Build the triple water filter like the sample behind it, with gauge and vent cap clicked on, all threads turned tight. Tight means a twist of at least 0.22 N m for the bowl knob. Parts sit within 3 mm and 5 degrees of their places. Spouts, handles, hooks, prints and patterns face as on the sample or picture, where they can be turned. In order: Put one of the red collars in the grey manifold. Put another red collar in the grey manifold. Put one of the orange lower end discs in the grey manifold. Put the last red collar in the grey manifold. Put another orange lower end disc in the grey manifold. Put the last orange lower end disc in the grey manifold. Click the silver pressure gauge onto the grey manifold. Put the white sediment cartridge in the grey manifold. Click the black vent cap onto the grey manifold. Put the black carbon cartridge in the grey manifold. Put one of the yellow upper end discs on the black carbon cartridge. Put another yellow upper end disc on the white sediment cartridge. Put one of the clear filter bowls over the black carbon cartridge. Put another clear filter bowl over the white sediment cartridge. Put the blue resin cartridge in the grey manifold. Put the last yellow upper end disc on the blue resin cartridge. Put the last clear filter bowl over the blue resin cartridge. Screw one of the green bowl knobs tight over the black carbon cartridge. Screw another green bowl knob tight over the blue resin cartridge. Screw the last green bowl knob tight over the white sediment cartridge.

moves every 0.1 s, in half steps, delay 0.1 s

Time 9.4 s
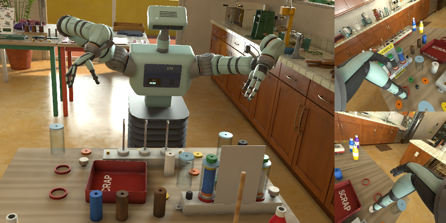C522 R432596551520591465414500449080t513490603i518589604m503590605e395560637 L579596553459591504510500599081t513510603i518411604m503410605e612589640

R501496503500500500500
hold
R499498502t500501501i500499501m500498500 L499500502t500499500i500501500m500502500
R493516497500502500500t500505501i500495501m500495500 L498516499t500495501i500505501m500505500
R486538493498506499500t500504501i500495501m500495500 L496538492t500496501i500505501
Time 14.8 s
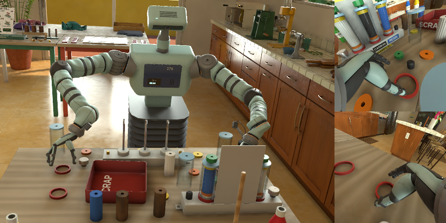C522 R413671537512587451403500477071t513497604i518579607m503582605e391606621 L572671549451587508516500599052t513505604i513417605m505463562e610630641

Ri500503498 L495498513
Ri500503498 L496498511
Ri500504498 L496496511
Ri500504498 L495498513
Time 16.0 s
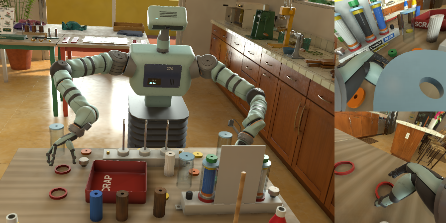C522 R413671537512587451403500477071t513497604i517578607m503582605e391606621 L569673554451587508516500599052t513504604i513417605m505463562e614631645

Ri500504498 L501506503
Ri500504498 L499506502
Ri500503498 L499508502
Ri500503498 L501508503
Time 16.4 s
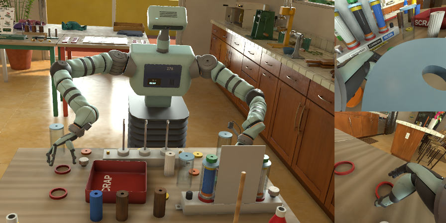C522 R413671537512587451403500477071t513497604i518579607m503582605e391606621 L569675554451587508516500599052t513504604i513417605m505463562e613632645

Ri500503498 L501506503
Ri500504498 L499506502
Ri500504498 L499508502
Ri500504498 L499510504
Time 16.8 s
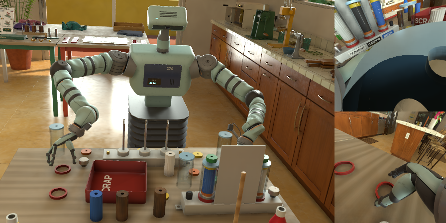C522 R413671537512587451403500477071t513497604i517578607m503582605e391606621 L569677554451587508516500599052t513505604i513417605m505463562e613633645

Ri500504498 L499496502
Ri500504498 L499496502
Ri500503498
Ri501503498
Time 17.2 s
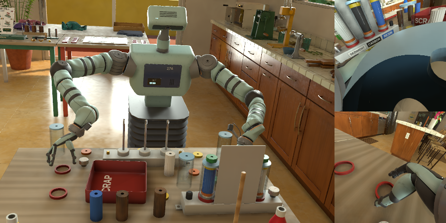C522 R413671537512587451403500477071t513497604i517579607m503582605e391606621 L569677554451587508516500599052t513505604i513417605m505463562e613633645

Ri501503498
Ri500504498
Ri500504498 Lt499498500
Ri500504498 L503494503499508502500i500501500
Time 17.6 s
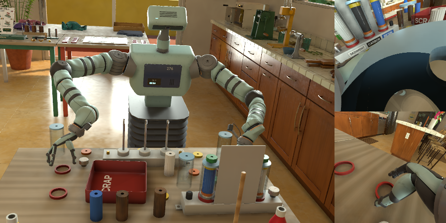C522 R413671537512587451403500477071t513497604i517579607m503582605e391606621 L569677554451587508516500599052t513505604i513417605m505463562e613633645

Ri500504498 L508490501499516502500
Ri500503498 L511484498500522500500
Ri500503498 L514478497501530498500
Ri500503498 L507476498500534500500t500501500
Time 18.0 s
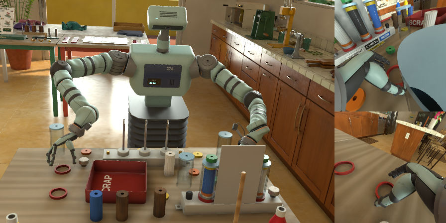C522 R413671537512587451403500477071t513497604i517578607m503582605e391606621 L572674554453587518536500593050t512503604i513418605m505463562e609632641

Ri500504498 L498474499500534500500
Ri501504498 L489484502500532500500
Ri501504498 L480494503500530500500
Ri501504498 L484504503498526499500
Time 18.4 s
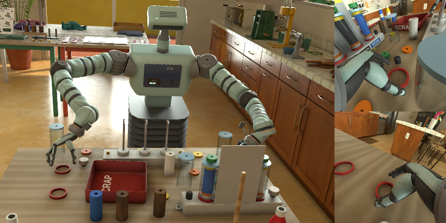C522 R413671537512587451403500477071t513497604i518579607m503582605e391606621 L569672554458586528555500583051t512504604i513418605m505463562e601630633

Ri500504498 L490510503500520500500t501497500i500502500
Ri500503498 L496518505500510500500t501491500i500508500
Ri500503498 L499522504t501488500i500512500
Ri500503498 L500514504t500488500i500511500
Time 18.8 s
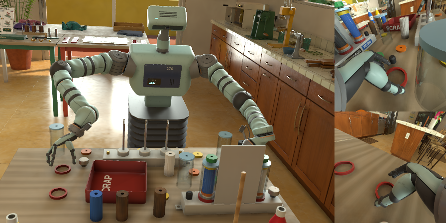C522 R413671537512587451403500477071t513497604i518578607m503582605e391606621 L568676553461586531563500578040t513497604i513425605m505463562e594630629

Ri500504498 Lt500488500i500511500
Ri500504498 Lt499493500i500507500m500500499
Ri500504498 Lt500484499i501516499m500500497
Ri500504498 Lt501475497i502525497
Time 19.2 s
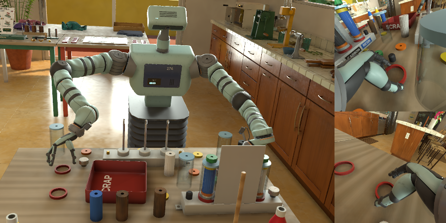C522 R413671537512587451403500477071t513497604i517579607m503582605e391606621 L568677554461586531563500578036t513494605i513428605m505463561e594630629

Ri500503498 Lm500500497
Ri500503498 Lt500474496i502526496m500500497
Ri500503498 Lt500473496
Ri500504498 Lm500500497
Ri501504498 L499496504
Ri501504498 L497478497
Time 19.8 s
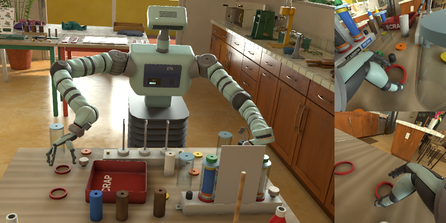C522 R413671537512587451403500477071t513497604i517578607m503582605e391606621 L568677554461586531563500578035t513494605i513429606m505463556e594630629

Ri501504498 L490454486m500500498
Ri500504498 L473432481
Ri500503498 L454418481
Ri500503498 L440416490t502474496m500499498
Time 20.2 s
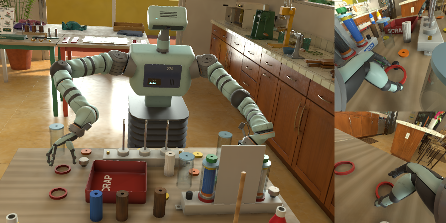C522 R413671537512587451403500477071t513497604i518579607m503582605e391606621 L564666549461586531563500578035t512494605i513429606m505463554e590623625

Ri500503498 L429418501
Ri500504498 L426424511e504474495
Ri500504498 L423430518
Ri500504498 L418432525
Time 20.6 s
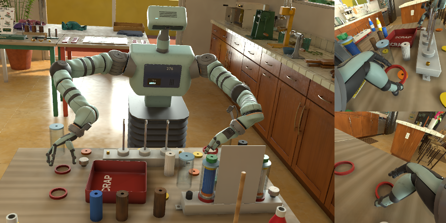C522 R413671537512587451403500477071t513497604i517578607m503582605e391606621 L548649549461587531563500578036t512493605i513429606m505462553e592618624

Ri500504498 L417436529
Ri500503498 L418440531
Ri500503498 L417444533
Ri500503498 L416444535
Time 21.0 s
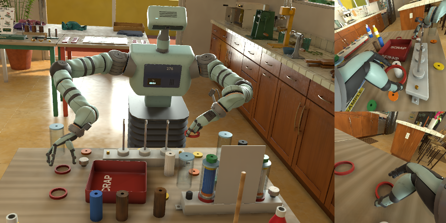C522 R413671537512587451403500477071t513497604i517579607m503582605e391606621 L529636554461587531563500578036t512493605i513429606m505462553e591613623

Ri500504498 L416450537
Ri501504498 L427474535500502500500
Ri501504498 L445500528
Ri501504498 L470536517
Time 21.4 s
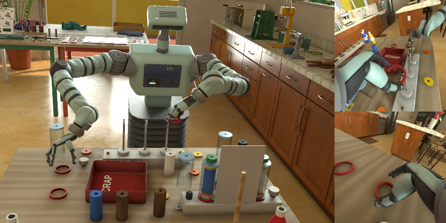C522 R413671537512587451403500477071t513497604i517579607m503582605e391606621 L512628561462587531563500578036t512493605i513429606m505462553e587610621

Ri500504498 L493566508
Ri500503498 L503576503
Ri500503498 L503578503
Ri500503498 L501578503
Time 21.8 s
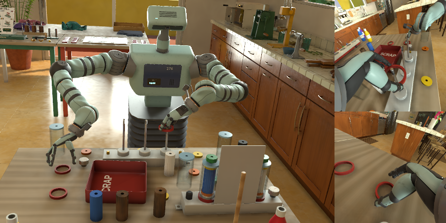C522 R413671537512587451403500477071t513497604i518579607m503582605e391606621 L509643562461587532563500578036t512493605i513429606m505462553e587620623

Ri500504498 L501574503
Ri500504498 L501562503
Ri500504498 L501546503
Ri500504498 L503522503
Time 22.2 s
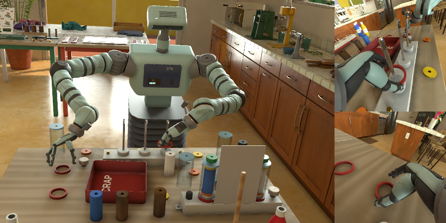C522 R413671537512587451403500477071t513497604i517579607m503582605e391606621 L509659562461587532563500577036t512493605i513429606m505462553e586629624

Ri500503498
Ri500503498
Ri500503498 L501496503
Ri500504498 Lt503474496
Ri501504498
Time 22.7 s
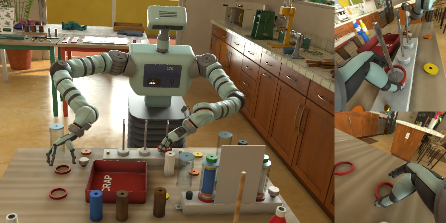C522 R413671537512587451403500477071t513497604i517578607m503582605e391606621 L509661562461587532563500578036t513493605i513429606m505462553e586629625

Ri501504498 L503496503
Ri501504498 L505496504
Ri500504498
Ri500503498
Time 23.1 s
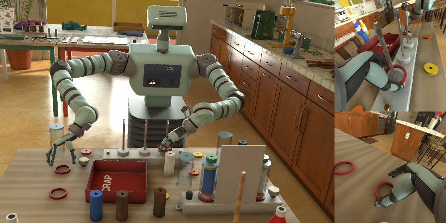C522 R413671537512587451403500477071t513497604i518579607m503582605e391606621 L509661563462587532563500578036t514493605i513429606m505462553e586629625

Ri500503498
Ri500503498
Ri500504498 L503498503
Ri500504498 L507500505
Ri500504498 L508500507
Ri500504498 L504502506
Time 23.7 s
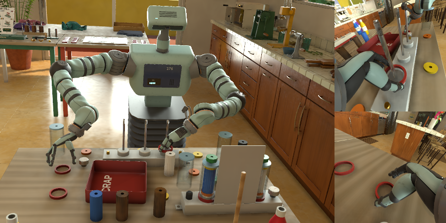C522 R413671537512587451403500477071t513497604i517579607m503582605e391606621 L510662563461587532563500578036t514493605i513429606m505462553e587630625

Ri500503498 L501504503
Ri500503498 L501506503t500474496
Ri500503498 L501506503
Ri500504498 L501504503
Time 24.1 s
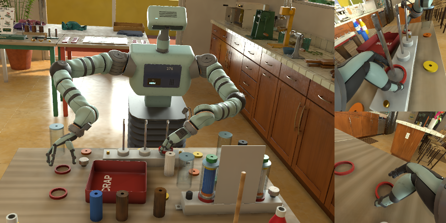C522 R413671537512587451403500477071t513497604i517578607m503582605e391606621 L510663563462587532563500578036t514493605i513429606m505462553e587631625

Ri501504498 L503502503
Ri501504498 L501500503
Ri501504498 L501498503
Ri500504498
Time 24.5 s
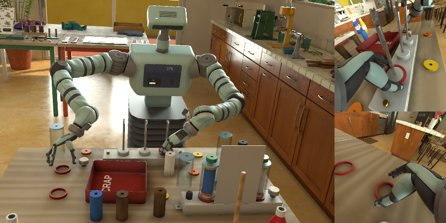C522 R413671537512587451403500477071t513497604i518579607m503582605e391606621 L510664563462587532563500578036t513493605i513429606m505462553e587631626

Ri500503498
Ri500504498m500499500
Rt500498500i499505498m500490500
Rt500496500i497508498m500469488
Rt500494499i496509497m501458468
Rt500495499i496508497m502467461
Rm501484472
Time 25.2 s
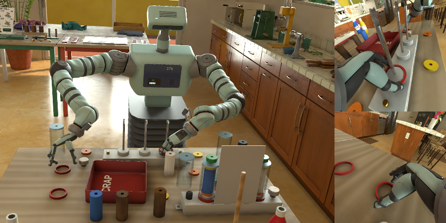C522 R413671537512587451403500477060t513492604i514584606m504545585e391606621 L510664563462587532563500578036t513493605i513429606m505462553e587631626

hold
Rm500499494
Ri500504499
hold
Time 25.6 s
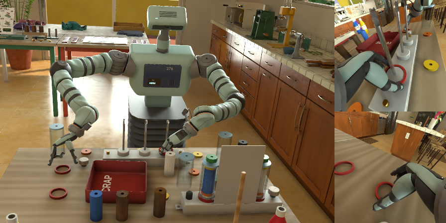C522 R413671537512587451403500477058t513490603i513585605m505537564e391606621 L510664563462587532563500578036t513493605i513429606m505462553e587631626

hold
hold
hold
R500500504t500505501i500499500 L501506503
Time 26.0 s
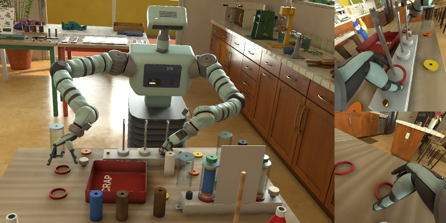C522 R413671537512587451403500477060t513490603i513589604m505537563e391606621 L510664563462587532563500578036t513493605i513429606m505462553e587631626

R502504505t500507501i500496501e500518500 L501514503t500480498i501519498
R502506505i500496501e500524500 L501510503t500493500i500507500e496502499
R502508505t500504501i500494502e503518499 Lt500501500i500499500
R501506503t500501500i500497500e503514499 Lt500501500i500499500
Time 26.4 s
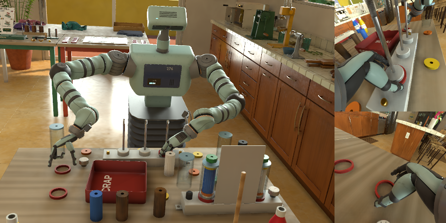C522 R413673538512587451403500477051t513496604i513584605m505537563e390609622 L510667563461587532563500578037t513495605i512428606m505462553e587632626

R501506503i500498500 Lt500501500i500498500
R501508503 Lt500502500i500498500
R501508503t500502500 Lt500506500i500495500m500500501
R501506503t500508500i500498499 Lt500508500i501490500m500501505
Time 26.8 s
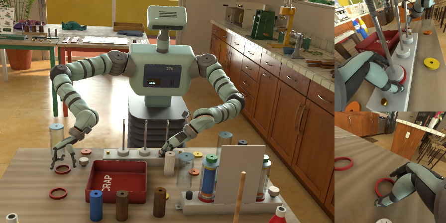C522 R413675538512587451403500477048t513497604i513579607m505537563e390611621 L510667563461587532563500578042t513498605i512425606m505462553e587632626

R501506503t500513500i500494499 L501494503t500506500i501490499m500502506
Rt500512500 L504480506500496500500i501495500m500501506
Rt500511500 L512466509500490500500t500498500i500502500m500500506
Rt500502500i500504500 L525470514499480502500t500496500i500507500
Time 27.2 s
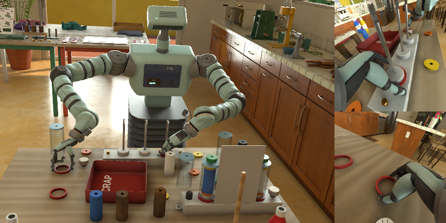C522 R413677538512587451403500477036t513508604i513575606m505537563e391611621 L511663564460587530560500580051t513503605i513416605m505464560e589630626

Rt500511500i500492502m500500498 L535480515499470502500t500496500i500510500
Rt501518498i501480501m500500497 L541488509500464500500t500496500i500504500
Rt501520497i501475500 L544492503500464500500t499496500i499504500
Rt501522496i501476498m500500497 L542496496502464501500
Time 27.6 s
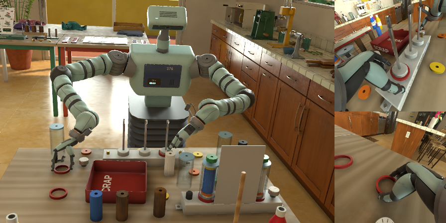C522 R413677538512587451403500477033t513510605i513575607m505537560e391611621 L521661565453587517534500594041t513498605i513425606m505463563e601627632

L540498489502464501500t500501500i499500500
Ri502477498m500500497 L538500484500464500500t500494500i500506500m500500499
R502494501 L536504479500464500500t501500500i500501500m500500499
R505474493500496500500 L530506477500464500500t500496500i500504500
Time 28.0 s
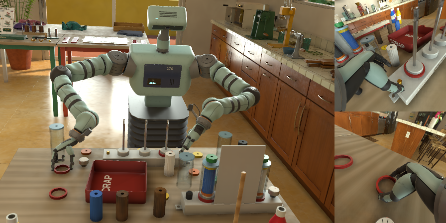C522 R413677538512587451403500477033t513510605i513575607m505537557e391611621 L528661561450586506511500599036t513495605i512429606m505463562e605626635

R512452485500490500500m500500498 L529508474500464500500t501487499i501513499m500500498
R532434482500484500500 L527508474500464500500t500500499i500498500m500500501
R552424481500478500500 L525510473499464497500t500503500
R566422488500474500500m501500498 L521512474498464499500
